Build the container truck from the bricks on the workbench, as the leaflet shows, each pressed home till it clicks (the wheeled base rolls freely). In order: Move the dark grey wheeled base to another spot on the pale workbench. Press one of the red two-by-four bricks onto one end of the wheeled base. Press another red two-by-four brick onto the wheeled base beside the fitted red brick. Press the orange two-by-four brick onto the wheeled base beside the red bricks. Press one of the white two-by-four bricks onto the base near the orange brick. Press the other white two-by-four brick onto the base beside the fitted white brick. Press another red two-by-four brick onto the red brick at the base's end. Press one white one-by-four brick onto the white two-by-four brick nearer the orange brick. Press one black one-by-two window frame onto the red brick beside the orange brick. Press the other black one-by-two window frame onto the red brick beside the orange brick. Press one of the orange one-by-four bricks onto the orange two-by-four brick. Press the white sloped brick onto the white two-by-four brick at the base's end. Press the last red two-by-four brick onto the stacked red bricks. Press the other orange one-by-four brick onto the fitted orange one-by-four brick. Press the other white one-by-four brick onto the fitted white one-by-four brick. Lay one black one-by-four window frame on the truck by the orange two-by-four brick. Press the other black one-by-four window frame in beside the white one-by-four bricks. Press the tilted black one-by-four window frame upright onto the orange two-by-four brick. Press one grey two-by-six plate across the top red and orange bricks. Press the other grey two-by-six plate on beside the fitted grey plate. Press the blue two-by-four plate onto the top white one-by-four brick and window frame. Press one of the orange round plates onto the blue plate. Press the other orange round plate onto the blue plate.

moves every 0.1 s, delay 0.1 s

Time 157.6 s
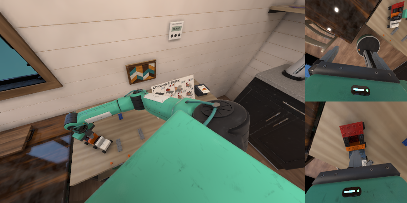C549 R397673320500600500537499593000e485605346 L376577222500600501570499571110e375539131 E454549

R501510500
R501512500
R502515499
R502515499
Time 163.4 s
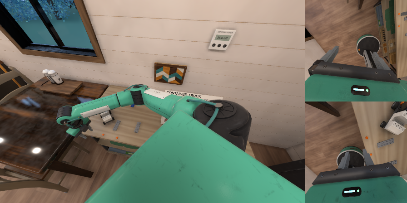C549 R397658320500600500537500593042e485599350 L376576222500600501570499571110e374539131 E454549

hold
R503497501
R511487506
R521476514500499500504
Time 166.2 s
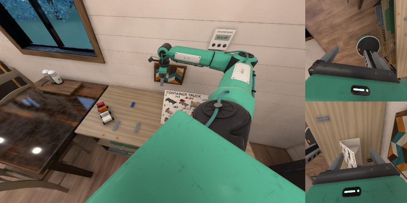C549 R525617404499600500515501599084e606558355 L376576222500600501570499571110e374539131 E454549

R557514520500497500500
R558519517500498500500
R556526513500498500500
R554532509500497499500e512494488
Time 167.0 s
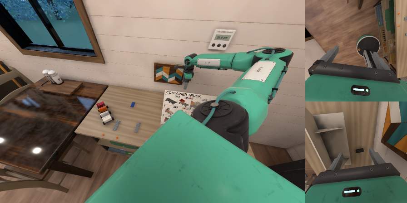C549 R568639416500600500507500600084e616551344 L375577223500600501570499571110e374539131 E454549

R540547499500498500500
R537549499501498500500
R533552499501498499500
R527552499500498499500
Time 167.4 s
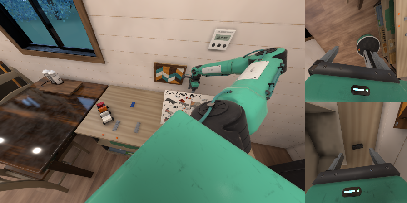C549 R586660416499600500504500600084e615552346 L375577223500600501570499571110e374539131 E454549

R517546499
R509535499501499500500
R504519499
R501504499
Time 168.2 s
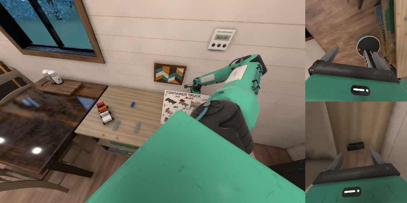C549 R594682417500600500502500600084e608562352 L375577223500600501570499571110e374539131 E454549

R499499498
hold
R499499498
hold
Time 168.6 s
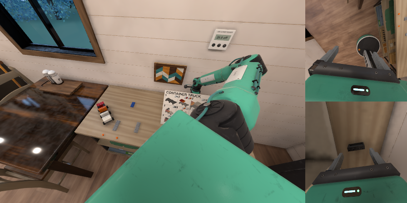C549 R594682416500600500502500600084e608561352 L375577223500600501570499571110e374539131 E454549

hold
hold
R500511499500501500500
R500523500
R500525500
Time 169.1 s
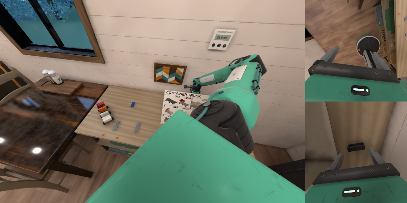C549 R594686416500600500503500600084e605565354 L375577223500600501570499571110e374539131 E454549

R500519500
R500510499
hold
hold
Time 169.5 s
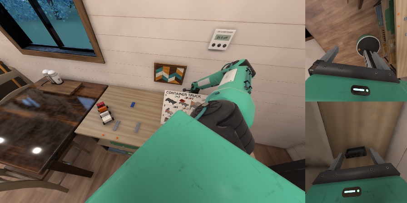C549 R594693416500600500503500600084e603569355 L375577223500600501570499571110e374539131 E454549

R500499498500500500466
hold
hold
hold
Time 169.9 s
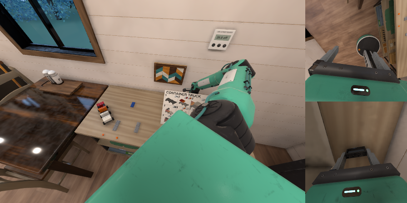C549 R594693416500600500503500600063e603569356 L375577223500600501570499571110e374539131 E454549

hold
hold
R494484500500502500500
R485469501500503500500
R471460503500506500500
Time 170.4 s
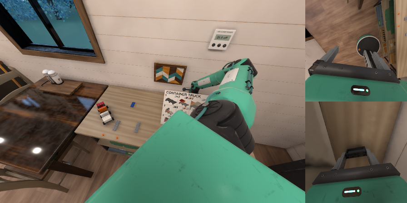C549 R592689416500600500505500600063e604567355 L375576223500600501570499571110e374539131 E454549

R458458503500509500500
R451459504500510500500
R449463505500511500500
R448465505500512500500
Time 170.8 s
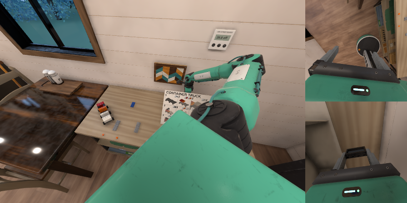C549 R574672419500600500518500598063e607561353 L375577223500600501570499571110e374539131 E454549

R446465505500512500500
R446466504501512500500
R445468502501513500500
R444471500500513500500e480507516
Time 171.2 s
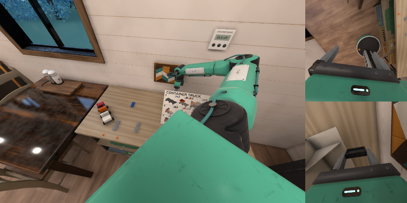C549 R551657421501600500535500594063e604562355 L375577223500600501570499571110e374539131 E454549

R442473499500513500500e476506517
R442475496500513500500
R441478493500514500500
R441482490500514500500
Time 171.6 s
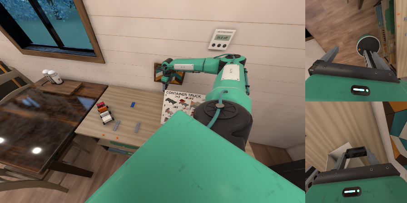C549 R526646420501600499553500585063e595565362 L376577223500600501570499571110e374539131 E454549

R440485487501514501500
R440491483500513500500
R441495480500513500500
R441500477500513500500e460508514
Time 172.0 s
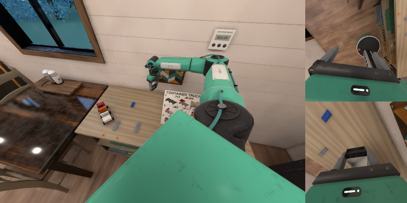C549 R496641413501600499571500570063e577570371 L376577222500600501570499571110e374539131 E454549

R444505474500513501500e460508512
R446509471501512501500
R447513469500512501500
R448515469500511500500
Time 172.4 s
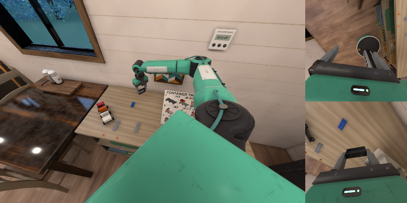C549 R475644403501600499582500558063e564573374 L376576222500600501570499571110e374539131 E454549

R449516470500511500500
R449518469501510501500
R453519471501509501500
R463520476500507501500
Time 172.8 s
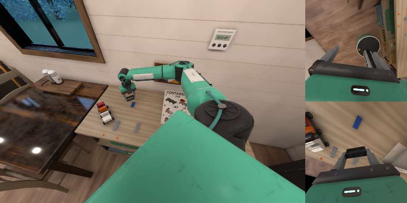C549 R453652390501600499590500544063e546580376 L376576222500600501570499571110e374539131 E454549

R476518485500505500500e472509496
R488511493
hold
hold
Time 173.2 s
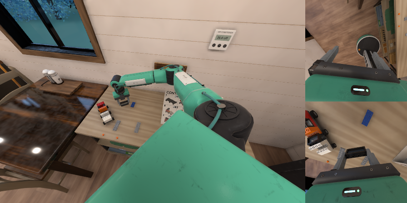C549 R443659384501600499592500538063e534584374 L376577222500600501570499571110e375539131 E454549

hold
hold
R501499499
B502501505
B507504519
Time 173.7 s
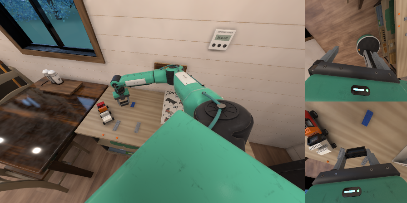C549 R443658384501600499592500538063e533584374 L376577222500600501570499571110e374539131 E454549

B513508537
B517510550
B519511553
B517510546
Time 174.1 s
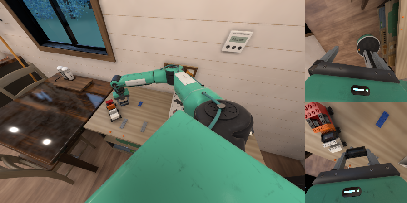C549 R443659384500600499592500538063e532585374 L375576222500600501570500571110e373539131 E454549

B511506531
hold
hold
hold
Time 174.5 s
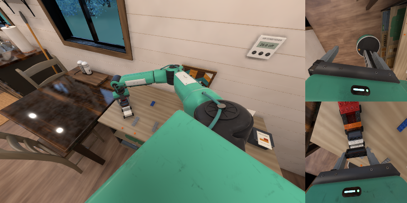C549 R445658384502600499592499538063e536584375 L377577222501600501570499571110e377539131 E454549

hold
hold
hold
hold
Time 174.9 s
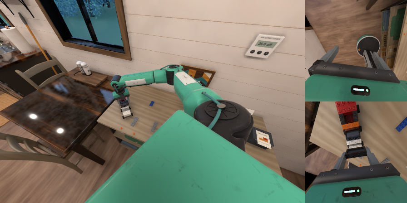C549 R443658384501600499592500538063e533584374 L376577222500600501570499571110e374539131 E454549

hold
hold
hold
R500507499
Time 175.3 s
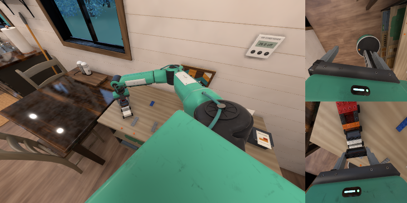C549 R443658384501600499592500538063e533584374 L376577222500600501570499571110e374539131 E454549

R499514497
R499519497
R500518498
R501511499
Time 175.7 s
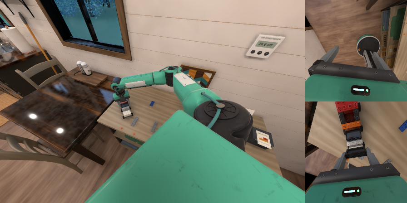C549 R443664383501600499592500538063e532587373 L376577222500600501570499571110e375539131 E454549

hold
hold
hold
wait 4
R502500499501499501500
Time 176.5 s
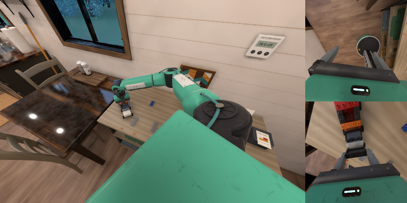C549 R443667383501600499592500538063e532588373 L376577222500600501570499571110e375539131 E454549

R502501498
R501503498
R501505499
R501508499
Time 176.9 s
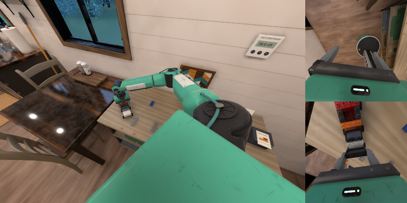C549 R443668383500600500592500539063e532589373 L376577222500600501570499571110e374539131 E454549

R501509500
R501510501
R500511501
R500511501
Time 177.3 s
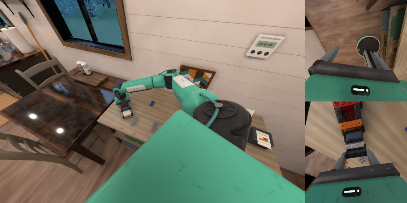C549 R443672383500600500592500539063e532590372 L376577222500600501570499571110e374539131 E454549

R501510500
R501509499
R501508499
R501506500
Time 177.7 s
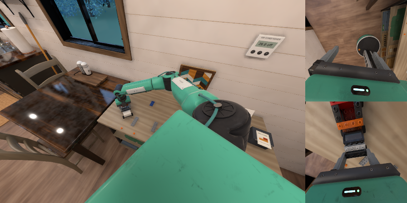C549 R443678383500600500592500539063e530593371 L376577222500600501570499571110e374539131 E454549

R501505500
R502507499
R502509499
R502510499
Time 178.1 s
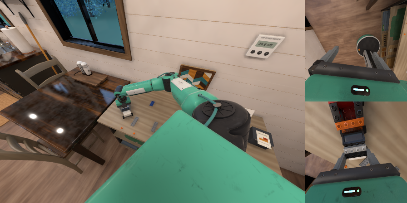C549 R443680383500600500592500539063e530594371 L376577222500600501570499571110e374539131 E454549

R502511499
R502511499499499499500
hold
hold
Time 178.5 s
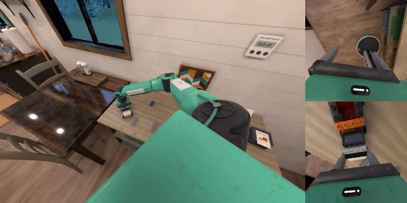C549 R442680384500600499592500539063e528595371 L376577223500600501570499571110e374539132 E454549

hold
hold
R502505498
R502500498500500500519
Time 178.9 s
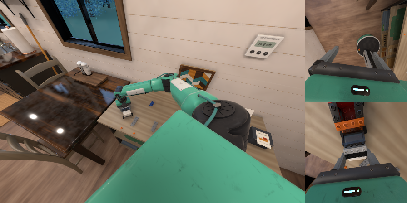C549 R442680384500600500592500539063e529595371 L376577223500600501570499571110e374539132 E454549

R502499499
hold
hold
R501498500501499500500
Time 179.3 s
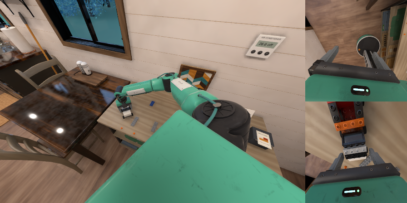C549 R443680383500600500592500539082e530594370 L376577222500600501570499571110e375539131 E454549

R499499505505499502500
R496501509509500504500
R495503513513501506500
R494503516516500507500
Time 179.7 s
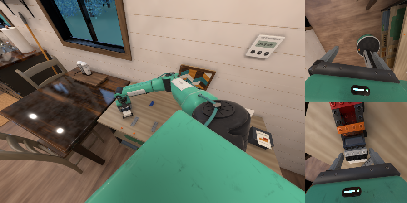C549 R441681386496600509592500539082e530594371 L376577222500600501570499571110e375539131 E454549

R494502517517500507500
R494502515516500507500
R495502512513500506500
R497501509510500505500
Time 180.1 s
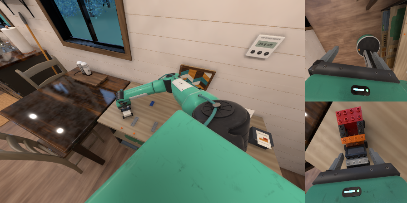C549 R439682393487594533592500539082e532595370 L376577222500600501570499571110e374539131 E454549

R498500506507500503500
R500500504504500502500
R500499502502500501500
hold
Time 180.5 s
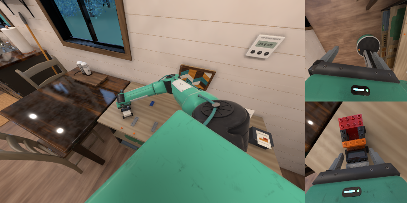C549 R438683396483590541592500539082e532597370 L376577222500600501570499571110e374539131 E454549

hold
hold
R501500500500500501496
R501500500499500501468
hold
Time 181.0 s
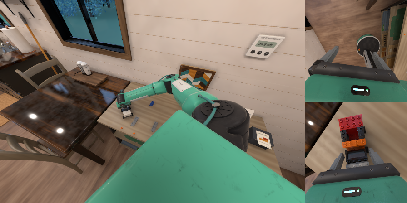C549 R437683396483590541592500539078e532597370 L376577222500600501570499571110e375539131 E454549

hold
hold
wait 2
R501496499
R501493500500500499500
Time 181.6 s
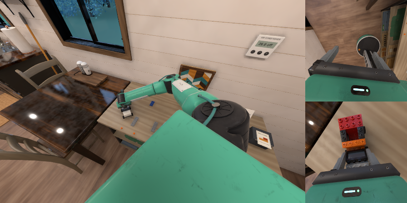C549 R438683396482590540592501539063e533597370 L376577222500600501570499571110e374539131 E454549

R501487501498500499500e497490504
R500482502496500498500e496487505
R500476502491500496500
R501472502487500494500
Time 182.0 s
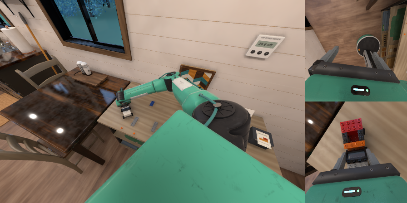C549 R437678396484591538592500539063e532593371 L376577222500600501570499571110e374539131 E454549

R501474503485499493500
R501481503484496493500
R500489502486488493500
R500494501489479494500
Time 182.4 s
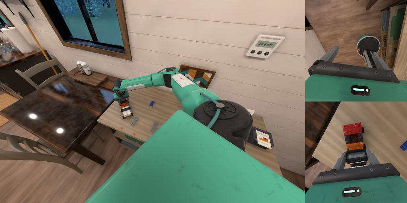C549 R437668398492598517591500541063e529587373 L376577222500600501570499571110e374539131 E454549

R501497501491473494500
R501499501492471493500
R500499500493469492500
R500499500494467491500
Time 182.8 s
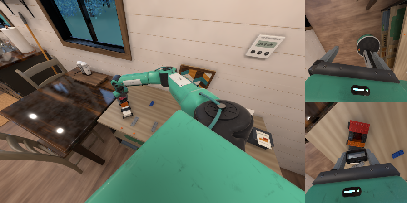C549 R437666398500600499565501576063e521586372 L376577222500600501570499571110e374539131 E454549

R500499501495465490500
R500499500496463490500
R500499500498462489500
R500499500499461489500
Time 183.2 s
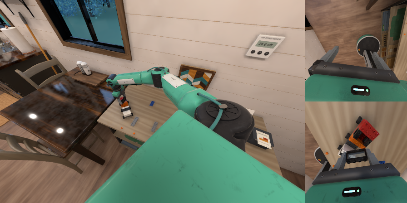C549 R436667398514599495524501597063e512585370 L376577222500600501570499571110e375539131 E454549

R500499499501461489500
R500499499502460490500
R501499499502459494500
R501500499500460498500
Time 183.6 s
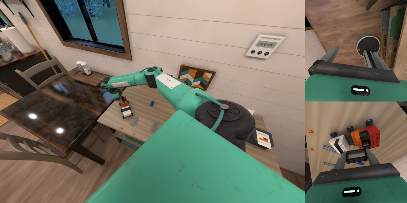C549 R436667398529595510465501594063e505583368 L376577222500600501570499571110e375539131 E454549

R502501500499461500500
R502501500499462501500
R502501500500462501500
R502501499500463500500
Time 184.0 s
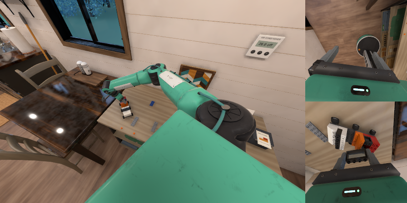C549 R436667398519595525419501558063e511580371 L376577222500600501570499571110e375539131 E454549

R502501499499464500500
R502501500499466500500
R502501501500468500500
R502502500500470500500
